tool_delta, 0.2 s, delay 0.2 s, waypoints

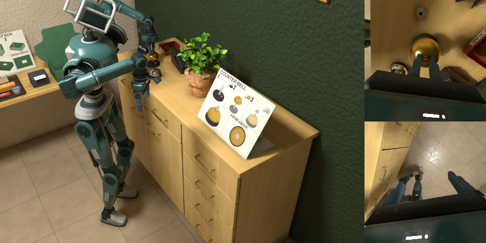R -202 943 1376, 0 100 0, -20 0 -98, 110. L -236 1121 2242, 1 100 -1, 71 -1 71, 20. Base. Camera 1223, -2 61 79, 100 3 0

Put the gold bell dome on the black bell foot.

R500500501 L500500510501500500480 B500501500
